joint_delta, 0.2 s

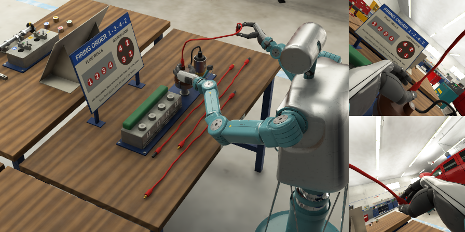R joints 17 22 28 111 39 -21 43, 586 -467 1031, 94 32 -12, 33 -77 55, 11, tips 15 33 124, 25 59 126, 6 59 125. L joints 71 -4 -69 61 -25 -36 165, 710 -147 968, 50 -86 -11, -86 -51 0, 27, tips 16 -26 124, 23 -68 126, 6 -68 126. Torso joints 225. Base. Camera -284 1660 2339, 39 -67 -63, -87 -50 -1

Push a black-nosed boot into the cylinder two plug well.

R517423489561433411520489t504527489i496487495m499484491 L459553515679591389391501t499500500i500500500m500500500 T501 B500500500
